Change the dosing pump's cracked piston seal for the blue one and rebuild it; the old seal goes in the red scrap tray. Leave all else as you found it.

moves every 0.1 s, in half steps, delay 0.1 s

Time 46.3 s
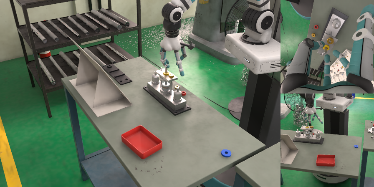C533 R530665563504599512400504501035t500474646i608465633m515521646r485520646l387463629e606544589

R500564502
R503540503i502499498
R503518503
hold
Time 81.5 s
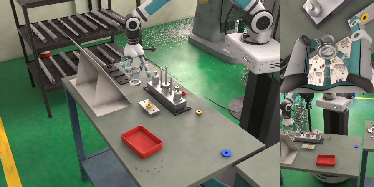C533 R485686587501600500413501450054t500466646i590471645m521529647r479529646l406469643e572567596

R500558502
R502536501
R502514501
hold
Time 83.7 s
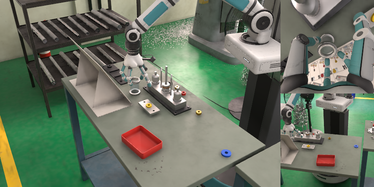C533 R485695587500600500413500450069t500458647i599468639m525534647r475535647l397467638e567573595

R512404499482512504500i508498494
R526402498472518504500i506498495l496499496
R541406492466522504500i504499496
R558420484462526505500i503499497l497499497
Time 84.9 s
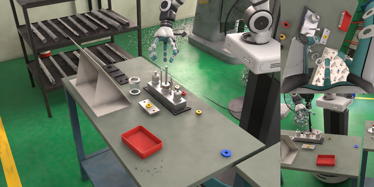C533 R521662573484579441402480500070t500457647i612464629m525535646r475535647l387464629e606543604

R510504500
hold
hold
R502514501t500503500m499499500r501498500
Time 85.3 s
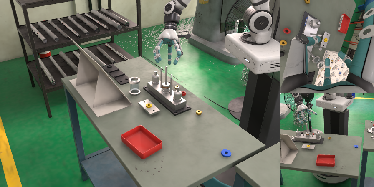C533 R524663571483578440402480502070t500457647i612464629m525535646r475535647l387464629e607543604

R502530501t500506500m497496500r503495500
R500538502m495493500r505493500
R500542502498500500500t500506500m497496500r503495500
R502552501t500506500m497496500r503495500
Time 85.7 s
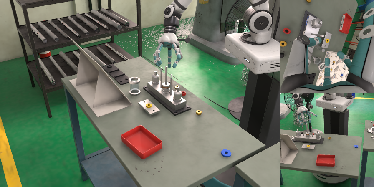C533 R524669571484578440402481501062t500461647i612464629m523532647r477532647l387464629e603545605

R502562501t500502500m500499500r501499500
R502566501t500505498i499500501m497496499r503496499l502500502
R502566501t500501500i501500500m499499500r501499500l500499500
R502558501t500502499r501498499
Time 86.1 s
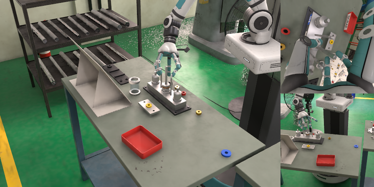C533 R524682571484578439402481501053t500466647i612464629m521528646r480528647l388464629e593550606

R502546501t500506499i497501502m498497499r503496499l502501502
R502534501t500500501i499500500m499499500r500499500l499500500
R502526501t500499501r500501501
hold
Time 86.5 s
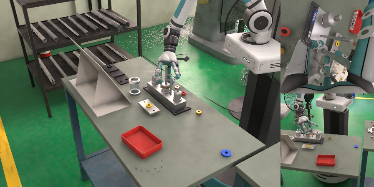C533 R524693571484578439402481501045t500471646i610464631m519526646r482524646l388463630e584556606

R502502501i501500500
Ri500500501
Ri500500501
Rt500503500m500499501r501498500
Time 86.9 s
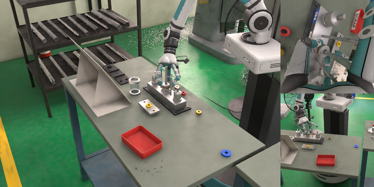C533 R524695571484578439402480502048t500468647i613463629m519526646r481526647l388463630e583557606

Rt500506500m498496501r503495500
Rm496494500
Rt500506500i501500499m496495500r503495500
Rt500506500m496495500r503495500
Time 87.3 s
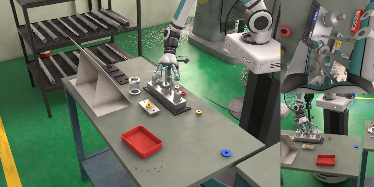C533 R524695571484578439402480502041t500472647i612464630m518524647r483523647l388463630e583557606

Rt500502499m499499499r501498499
Rt500505497i500499500m498497498r503496497l500501500
Rt500508495i497501502m497496497r505493496l503501503
Rt500511495i494502505m496495497r506492496l506502506
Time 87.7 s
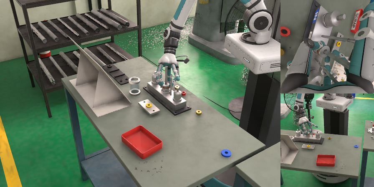C533 R524695571484578439402480502035t500474647i611464631m514520646r485522647l388464630e583557606

Rt500509496i494502505r505492496l507502506
R500498502t500509496i494502505m498497498r504491496l507502506
Ri494502505l506502505
Ri494502504m499499500r504490496
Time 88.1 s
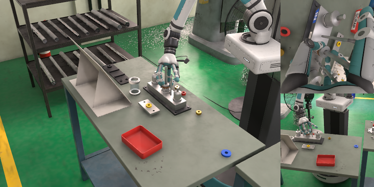C533 R524695571484578439402481502030t500476646i605466636m511515643r486522647l395466637e583557606

R500496502i494502504r503491496
R500488502t500507497i496501502m501501501
R500478502t500506498i495501503r502492497
R502460501t500505498i495502503m502502501
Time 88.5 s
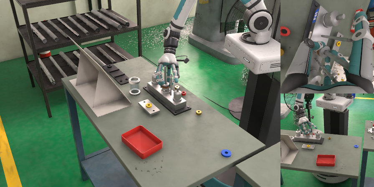C533 R524694571484578439402481502029t500476646i598468641m510514643r485522647l401468640e584556606

R502440501i495502503r502493497
R502416501r503493497
R502402501
R502396501t500505498
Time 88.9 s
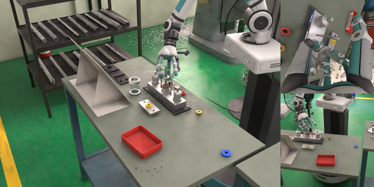C533 R524682571483578439402480502031t500475647i593470644m512516644r485522647l401468641e593550606

R502398500m500501500r503494497
R503412497l498499499
R507430488502498500500
R521456460504500499500
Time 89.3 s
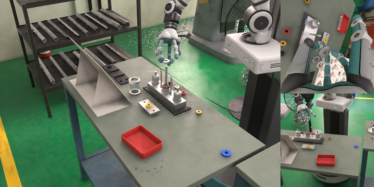C533 R525661571483578439402480502032t500475647i593470644m512517644r485522647l401468640e609542604

R535480430505500497500
R546500415509498496500
R547510411512500497500
R547518411512500497500i500500499
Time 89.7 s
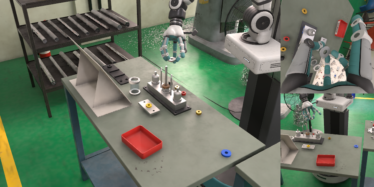C533 R531655558485581444402482500032t500475647i593470644m512517644r485522647l399467639e619540600

R547522411514500497500
R547524413515500494500
R545526413515500494500
R545530413516500496500
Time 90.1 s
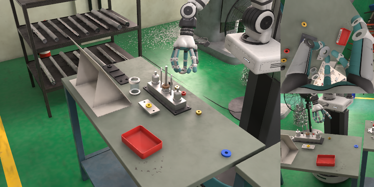C533 R541661538487587453401485499032t500475647i592470643m512517644r485522647l399467639e621539596

R545532413518500496500
R544532414517500494500
R544534416517500494500
R544536418517500494500
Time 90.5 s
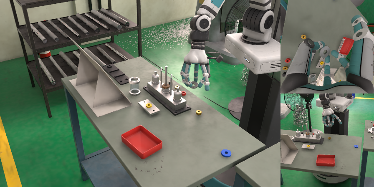C533 R551668518490593466401489497032t500475647i593470643m512517644r485522647l399467639e617542586

R544536416517500494500
R544538416518500496500
R544540418518500496500
R543544418515500494500
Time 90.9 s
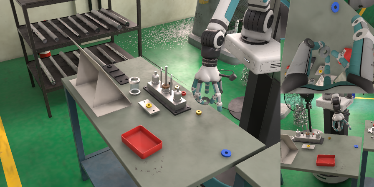C533 R560677500494598480400493495032t500475647i593470643m512517644r485522647l399467639e612547571

R543546420513500495500
R543548422514500497500
R541550423512500497500
R538556425509500496500
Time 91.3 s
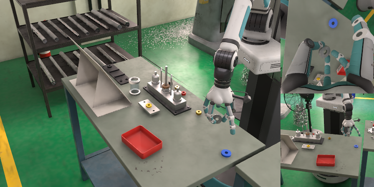C533 R570688482497600492400497495032t500475647i593470643m512517644r485522647l399467639e610558553

R536558434509500496500
R526554455506500499500
R516544474502500500500
R508524490500500500500
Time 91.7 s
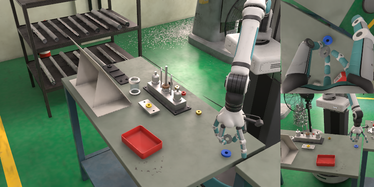C533 R577701467500600500400500495032t500475647i593470643m512517644r485522647l399467639e609572539

hold
hold
hold
hold
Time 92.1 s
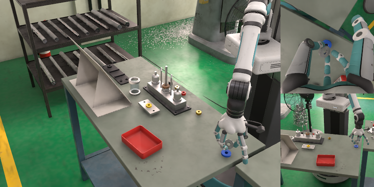C533 R578704466500600500400500495032t500475647i593470643m512517644r485522647l399467639e609574536

hold
R496516499
R491532498
R494532499
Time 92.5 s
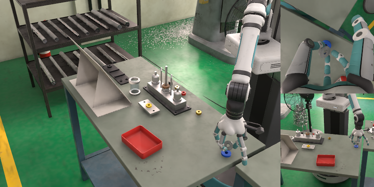C533 R577707465500600500400500495032t500475647i593470643m512517644r485522647l399467639e608575536

R498522500
R500516502
R502516501
hold
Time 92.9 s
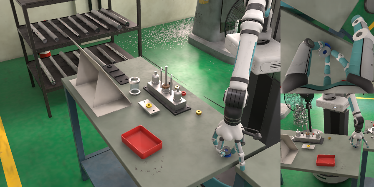C533 R576713465500600500400500495032t500475647i593470643m512517644r485522646l399467639e607579534

hold
R500498502
hold
hold
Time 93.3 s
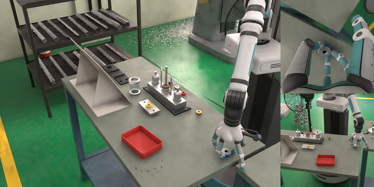C533 R576714465500600500400500495032t500475647i593470643m512517644r485522646l399467639e607580533

hold
Rt500502499r501497499
R503498503500498500500t500500499r500499500
Rt500499500r500501500
R500498502500500500500m501501500r499501500
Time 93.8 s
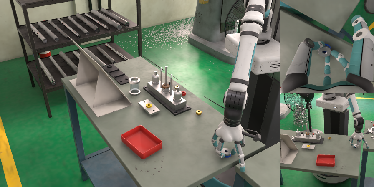C533 R576714465500600500400500494033t500475647i593470643m512517644r485522647l399467639e607580533

Rt500499500m501502500
Rt500499500m502502500r499501500
Rt500494500i501500499m503505501r497504500l499500499
R503494503t500494500i510497494m505506502r497504500l494498495
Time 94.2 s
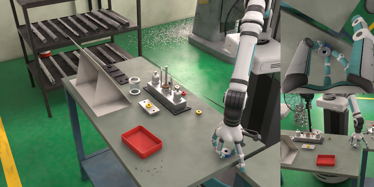C533 R576714465500600500400500494036t500473647i593470643m513518644r484524647l399467639e607581533

R501472504i514495491m505506502r497502500l492498494
R498446509498502500500l491497492
R488428529496502501500i508497494m502503501l493498494
R478424554492500502500i506498495l496499496
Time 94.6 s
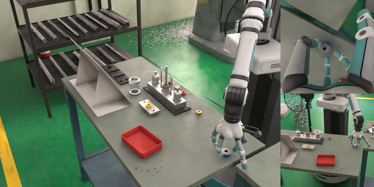C533 R576708466500600499400500495047t500467647i604466636m518524646r481526647l392465633e607577535

R467426571490500502500i505498496
R463434580488500503500m501501500l497499498
R462440585486500503500i503499498
R463442587487500505500i502500498l496499496
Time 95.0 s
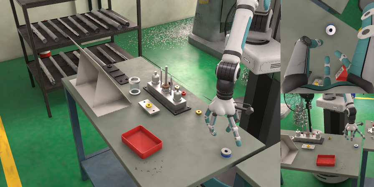C533 R569693479498600492400498495049t500467647i611464631m519526646r481526647l391465633e608561550

R461444587485500506500l497499497
R459448590482500504500i501500499
R460450592482500504500
R460452592483500506500
